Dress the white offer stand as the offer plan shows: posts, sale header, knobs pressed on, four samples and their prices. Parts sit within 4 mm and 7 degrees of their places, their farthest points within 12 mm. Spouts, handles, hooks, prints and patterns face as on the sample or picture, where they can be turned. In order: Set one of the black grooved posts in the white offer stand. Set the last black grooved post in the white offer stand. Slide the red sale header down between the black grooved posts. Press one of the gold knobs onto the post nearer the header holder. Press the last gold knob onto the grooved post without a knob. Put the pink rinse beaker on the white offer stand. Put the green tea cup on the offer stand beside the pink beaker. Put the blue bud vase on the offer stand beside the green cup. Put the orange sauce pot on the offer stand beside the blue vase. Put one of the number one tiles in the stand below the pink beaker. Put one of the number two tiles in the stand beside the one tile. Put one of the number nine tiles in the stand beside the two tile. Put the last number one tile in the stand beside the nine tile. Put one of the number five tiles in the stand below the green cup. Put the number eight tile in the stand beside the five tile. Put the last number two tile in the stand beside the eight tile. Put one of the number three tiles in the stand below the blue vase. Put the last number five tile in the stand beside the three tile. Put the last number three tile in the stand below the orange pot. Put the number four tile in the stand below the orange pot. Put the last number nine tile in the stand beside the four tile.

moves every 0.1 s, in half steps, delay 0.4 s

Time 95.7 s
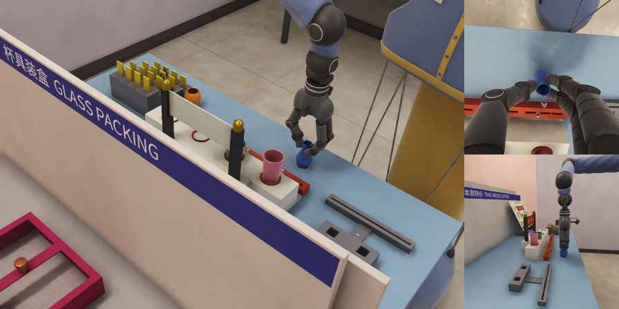C540 R566716517501600500576500435015t500480677i515518679m485518679e500582588

R437456502t500506498i500495498m500494498e496472560
R420454502t500507497i500494498e496468569
R413454502t500508497m500494498e497472571
R411454503e499476566
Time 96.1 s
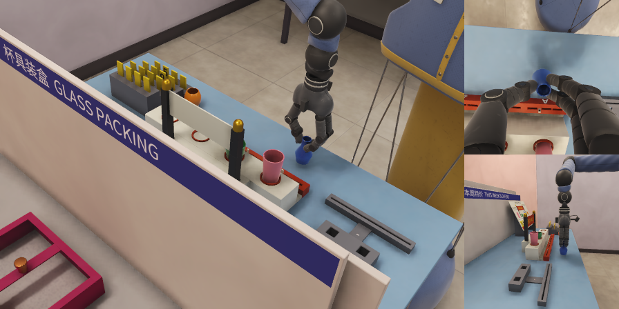C540 R564711518501600500576500435014t500481676i515517678m485518678e500577590

R411458503e500478560
R409460502e501484553
R407464503e502486547
R407464503e503486540
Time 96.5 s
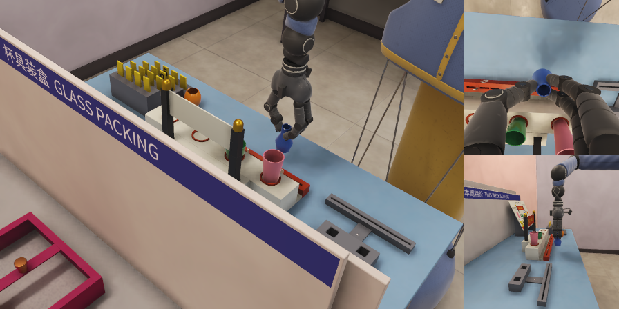C540 R547702518501600500576499434013t500482676i515517678m485518678e500570604

R407470503e503488533
R404474503
R407484503
R414492504
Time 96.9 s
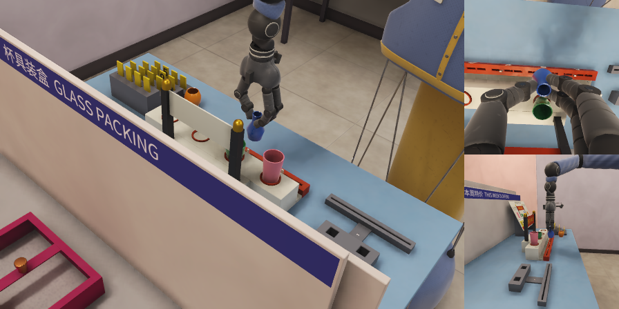C540 R527694519501600500576499435013t500482676i515517678m485518678e500566616

R430504504
R453516502e496512498
R475522501e496514493
R490520499e495516496
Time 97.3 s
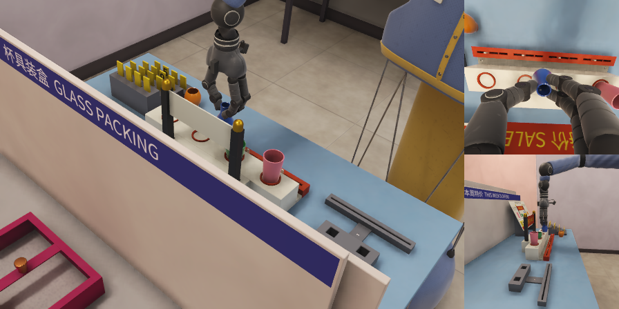C540 R506689521502600500576499434013t500482676i515517678m485518678e501564622

R500512500e496514498
Re499506498
hold
hold
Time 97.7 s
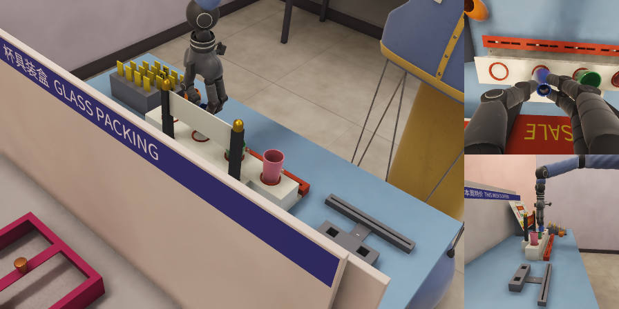C540 R494692521501600501576499435013t500482676i515517678m485518678e500566622

hold
R502496499
hold
R502496499
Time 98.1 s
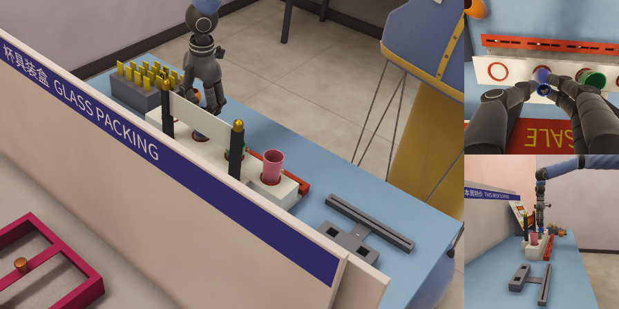C540 R493694522501600501576500434013t500482676i515517678m485518678e500567622

hold
R503496498
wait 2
R503498501
R501502502
R502508503
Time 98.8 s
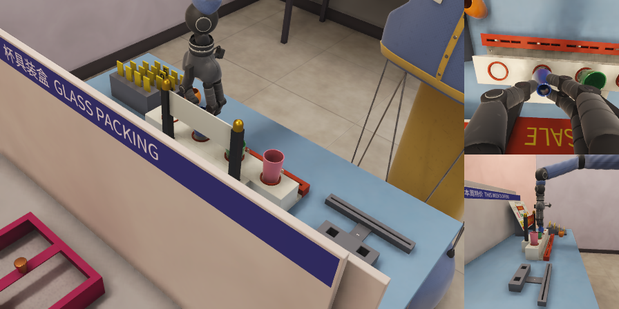C540 R493694521501600500576500434013t500482676i515517678m485518678e500567622

R503508501
R504508500
R504508500
hold
R503500501
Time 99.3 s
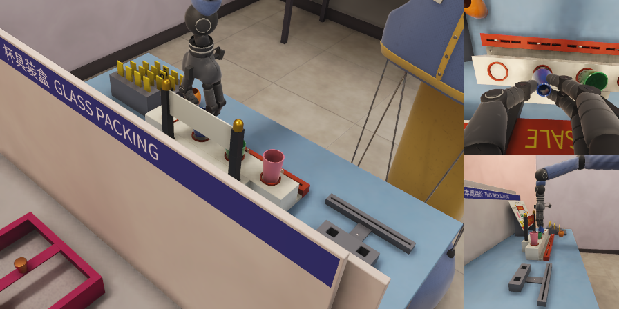C540 R493695522501600501576500434013t500482676i515517678m485518678e500568622

hold
hold
hold
hold
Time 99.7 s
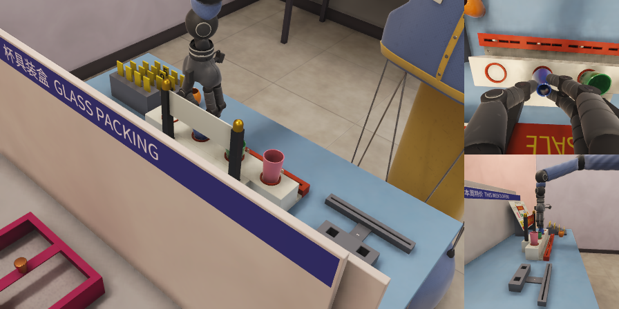C540 R493697522501600501576500434013t500482676i515517678m485518678e500569622

hold
hold
R504498500
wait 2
R502496499t500506498i500495498
Rt500502499i500498499m500498499
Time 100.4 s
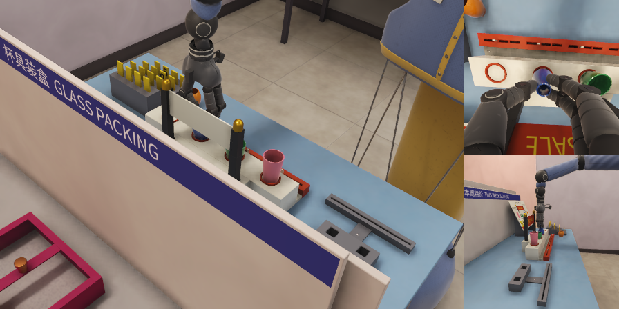C540 R493698522501600500576500434013t500482676i515517678m485518678e500569622

Rt500499500i500501500m500501500
R504494500t500498500i500502500m500502500
Rt500497500i500503500m500503500
R502492499t500500499i500501500m500501500
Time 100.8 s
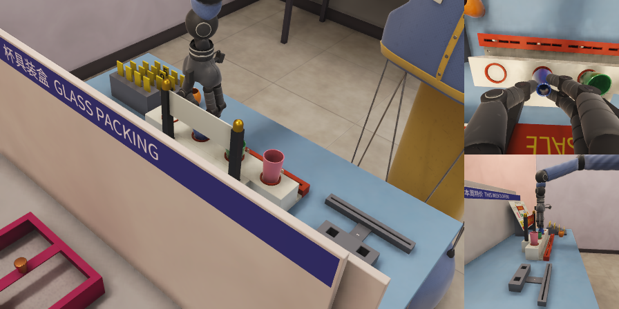C540 R493698522501600500576500434013t500482676i515517678m485517678e500569622

R502484499t500497500i500503500m500503500
R504474500t500496500i500504500m500504500
R508466502500498500500t500487501i500513500m500512500
R513466506500494500500t500480500i500520500m500520500
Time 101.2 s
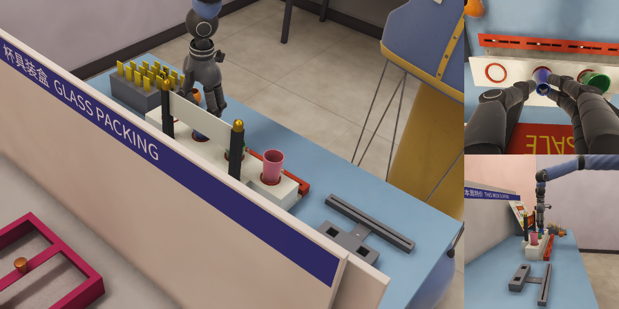C540 R493697522501600500576500434019t500479676i515520678m485520678e500569622

R516474519500486500500t500482500i500518500m500518500e505484520
R518488536500478500500e505488532
R514500552500472500500
R506508561500468500500
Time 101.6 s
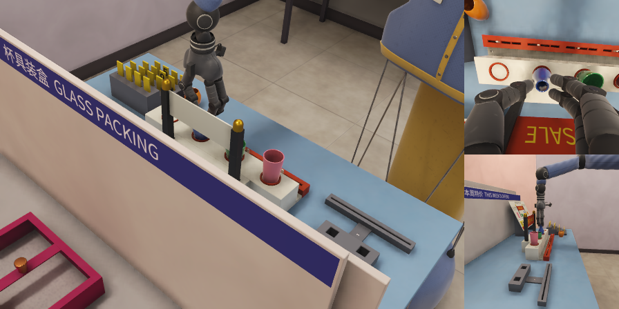C540 R494692522501600500576500435035t500470677i515528678m485527678e500567623

R498512564500466500500
R493514564502466499500
R492514562502466499500e507506552
R490514562500466500500e508506553
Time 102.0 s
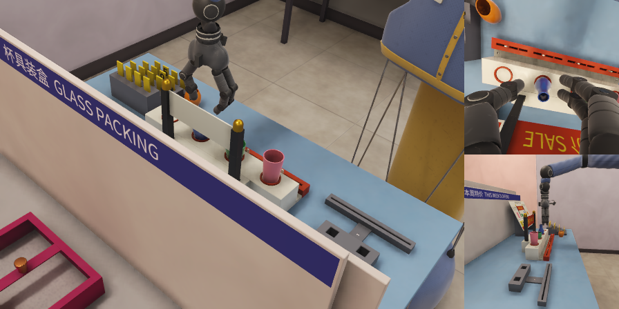C540 R497690531501600500587500450064t500456676i515542678m485542678e502564630

R488516563501466502500e508510553
R488518563501466502500e508514553
R488520563500466500500e510516552
R486518559500466500500e508532558
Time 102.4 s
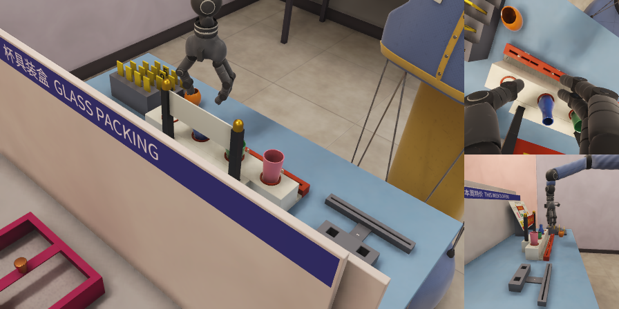C540 R495694545501600501597499474064t500456676i515542678m485542678e503565643

R484520560501466502500e507550563
R484522560501466502500
R483522558501466502500
R485522557501466502500
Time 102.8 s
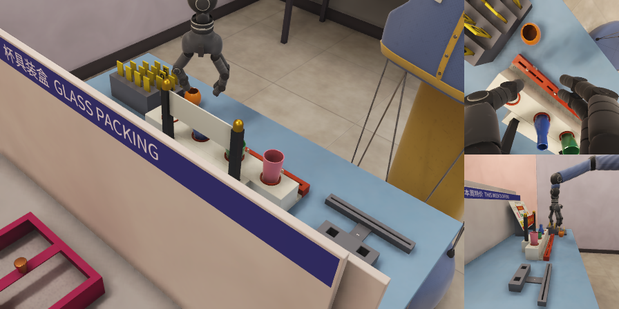C540 R492699559501600501600499500064t500456676i515542678m485542678e505567655

R486524555500466500500
R485526553500468500500e512542544
R489524537501476502500e508538533
R496520521501484502500e504522519
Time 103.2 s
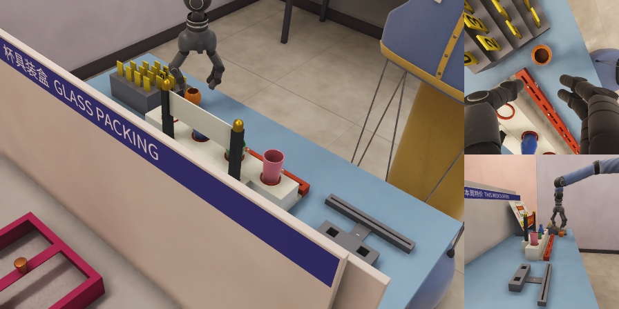C540 R488704572500600501596499526064t500456676i515542678m485542678e508575668

R500508507e500512504
R503500501500498500500
hold
hold
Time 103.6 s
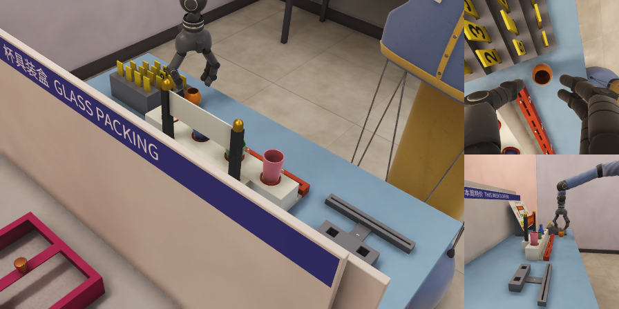C540 R484710582500600501589499546064t500456676i515543678m485542678e511581677

R503504501
R500514500
R500526500
R502534499
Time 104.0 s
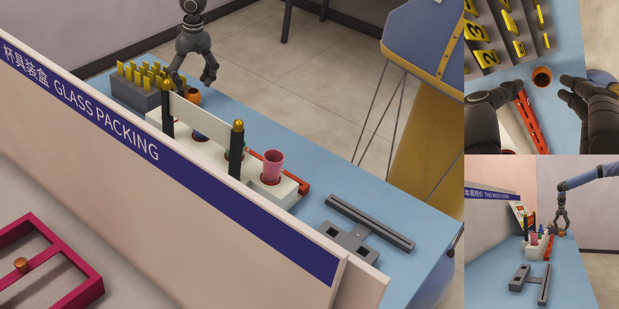C540 R484711583500600501588499548064t500456676i515543678m485542678e511582678

R503538501e493532492
R503536501501498502500t500504500i500496500m500496500e495540499
R503528501t500505500i500495500m500495500e497532502
R503518501500500500500t500505500i500495500m500495500
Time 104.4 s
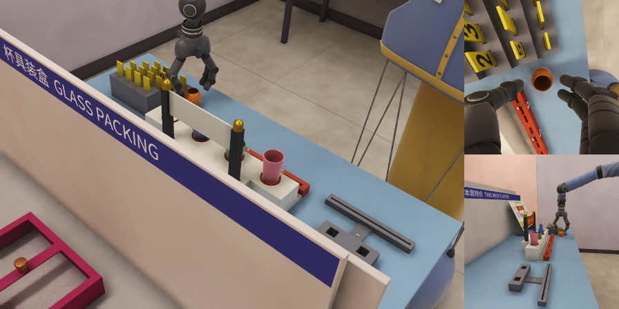C540 R484716583501600501588499548064t500456676i515543678m485543678e510584677

R502506499t500505500i500495500m500495500
R504502500t500505500i500495500m500495500
Rt500505500i500495500m500495500
R502498499t500505500i500495500m500495500
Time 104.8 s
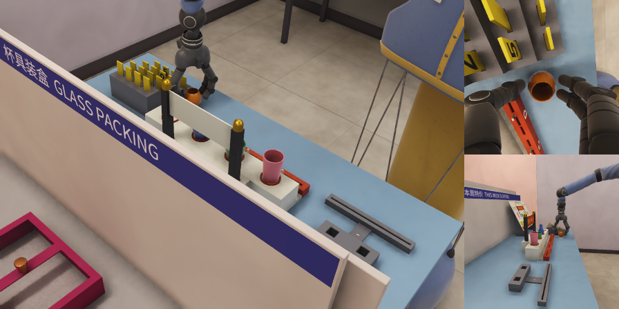C540 R484723583500600502587499549057t500459676i515539678m485539678e509590676

Rt500501500i500495500m500495500
Rt500502500i500499500m500499500
R503496501t500505499i500497499m500497499
R503492501t500509498i500496499m500495499
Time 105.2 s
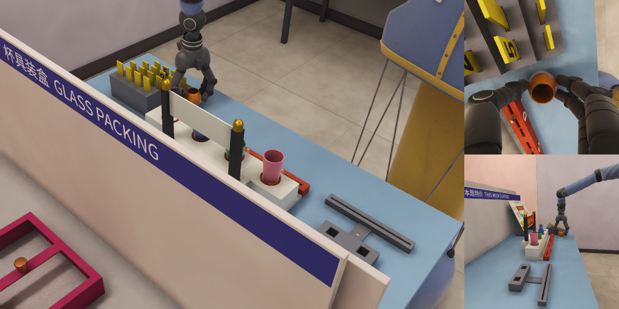C540 R484725583500600502587499549047t500465677i515534678m485534678e509591676

R503482498500504500500i500495499
R502468496500508500500t500509498i500493499m500493499
R499454491500520500500m500493498
R497446483500532500500
R496446473500536500500
